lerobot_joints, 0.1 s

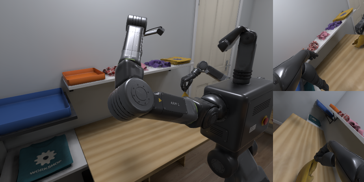R joints 57 50 -33 102 95 -82 -28, 461 -198 1065, 5 14 -99, 35 93 15, 0, tips 15 46 124, 22 49 125, 5 52 128, -12 47 122, -28 49 110. L joints 6 111 46 107 119 -79 18, 334 315 1350, 18 -9 -98, -92 33 -20, 96, tips 15 12 123, 21 -106 124, 4 -106 125, -13 -107 122, -28 -104 102. Torso joints 319. Base. Camera -305 694 1493, 81 -47 -35, -52 -85 -5
{"right_j1.pos": 57.0, "right_j2.pos": 50.0, "right_j3.pos": -33.1, "right_j4.pos": 102.3, "right_j5.pos": 95.4, "right_j6.pos": -81.7, "right_j7.pos": -28.0, "right_grip.pos": 0, "right_thumb_x.pos": 14.5, "right_thumb_y.pos": 45.8, "right_thumb_z.pos": 124.5, "right_index_x.pos": 22.5, "right_index_y.pos": 48.8, "right_index_z.pos": 125.2, "right_middle_x.pos": 4.9, "right_middle_y.pos": 51.8, "right_middle_z.pos": 127.6, "right_ring_x.pos": -12.4, "right_ring_y.pos": 46.7, "right_ring_z.pos": 121.9, "right_little_x.pos": -27.6, "right_little_y.pos": 49.4, "right_little_z.pos": 109.6, "left_j1.pos": 6.3, "left_j2.pos": 111.2, "left_j3.pos": 45.9, "left_j4.pos": 107.4, "left_j5.pos": 119.3, "left_j6.pos": -79.4, "left_j7.pos": 17.7, "left_grip.pos": 100, "left_thumb_x.pos": 15.0, "left_thumb_y.pos": 12.0, "left_thumb_z.pos": 123.1, "left_index_x.pos": 21.1, "left_index_y.pos": -105.7, "left_index_z.pos": 124.2, "left_middle_x.pos": 4.0, "left_middle_y.pos": -106.2, "left_middle_z.pos": 125.3, "left_ring_x.pos": -12.5, "left_ring_y.pos": -106.9, "left_ring_z.pos": 121.5, "left_little_x.pos": -28.1, "left_little_y.pos": -104.4, "left_little_z.pos": 102.2, "t1.pos": 319.0, "forward.pos": 0.0, "left.pos": 0.0, "turn_left.pos": 0.0}

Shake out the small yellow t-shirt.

{"right_j1.pos": 60.5, "right_j2.pos": 49.3, "right_j3.pos": -31.5, "right_j4.pos": 105.7, "right_j5.pos": 96.2, "right_j6.pos": -81.7, "right_j7.pos": -20.3, "right_grip.pos": 0, "right_thumb_x.pos": 20.4, "right_thumb_y.pos": 85.5, "right_thumb_z.pos": 101.3, "right_index_x.pos": 17.6, "right_index_y.pos": 26.1, "right_index_z.pos": 112.8, "right_middle_x.pos": 4.9, "right_middle_y.pos": 35.2, "right_middle_z.pos": 118.1, "right_ring_x.pos": -12.5, "right_ring_y.pos": 46.7, "right_ring_z.pos": 121.9, "right_little_x.pos": -28.0, "right_little_y.pos": 50.0, "right_little_z.pos": 109.5, "left_j1.pos": 5.0, "left_j2.pos": 102.7, "left_j3.pos": 44.8, "left_j4.pos": 112.5, "left_j5.pos": 117.4, "left_j6.pos": -74.2, "left_j7.pos": 11.0, "left_grip.pos": 100, "left_thumb_x.pos": 15.0, "left_thumb_y.pos": 12.0, "left_thumb_z.pos": 123.1, "left_index_x.pos": 21.1, "left_index_y.pos": -105.6, "left_index_z.pos": 124.2, "left_middle_x.pos": 4.0, "left_middle_y.pos": -106.2, "left_middle_z.pos": 125.3, "left_ring_x.pos": -12.6, "left_ring_y.pos": -106.9, "left_ring_z.pos": 121.5, "left_little_x.pos": -28.2, "left_little_y.pos": -104.3, "left_little_z.pos": 102.2, "t1.pos": 319.0, "forward.pos": 0.0, "left.pos": 0.2, "turn_left.pos": 0.0}
